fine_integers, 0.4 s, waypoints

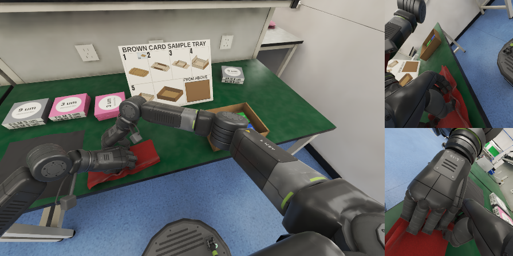R 493 145 14, 0 1 -100, -11 99 1, 23, tips 16 30 123, 21 67 124, 4 70 124, -12 67 122, -28 69 110. L 419 134 15, 20 -1 -98, -10 99 -3, 24, tips 15 -31 123, 21 -70 124, 4 -70 124, -13 -68 122, -27 -70 110. Base. Head -17 43. Camera 146 -23 536, 59 -22 -78, -29 -95 5
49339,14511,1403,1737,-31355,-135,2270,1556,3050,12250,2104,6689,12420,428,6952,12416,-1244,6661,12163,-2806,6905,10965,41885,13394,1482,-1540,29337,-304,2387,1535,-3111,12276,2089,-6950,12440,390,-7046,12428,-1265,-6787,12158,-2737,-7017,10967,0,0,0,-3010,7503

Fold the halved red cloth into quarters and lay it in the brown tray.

49347,14428,934,1741,-31338,-117,478,1620,4175,12072,2104,5989,12320,431,6407,12386,-1243,6228,12161,-2785,6445,10966,41881,13476,1112,-1541,29360,-231,421,1635,-4358,11931,2083,-6108,12319,390,-6552,12409,-1264,-6429,12158,-2740,-6616,10868,2,3,0,-3027,7498
